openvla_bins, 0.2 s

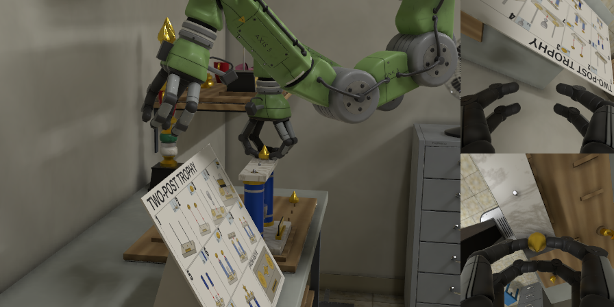R 87 12 1609, 0 98 20, -85 -11 52, 20, tips 17 -18 130, 18 19 131, -18 6 125, -18 -6 125. L -117 -43 1177, -39 92 6, 31 19 -93, 54, tips 18 35 134, 18 -35 134, -18 -34 134, -18 35 134. Base. Camera 1270, 0 -98 -19

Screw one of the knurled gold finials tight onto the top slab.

129 129 128 128 133 129 11 128 129 128 127 127 127 128 128 128 128 129 127 128 128 128 128 128 128 110 128 128 128 128 128 128 128 128 128 128 128 128 128 128 128
